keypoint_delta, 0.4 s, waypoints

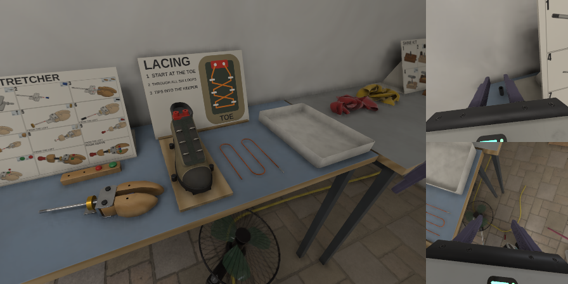R 375 282 202, 13 94 32, 53 20 -82, 84. L -771 337 468, -21 50 84, 97 0 24, 40. Base. Head 4 36. Camera 427, 0 58 81, 100 0 0

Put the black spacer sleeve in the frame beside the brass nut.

L506515506501500501501500502 B500500500
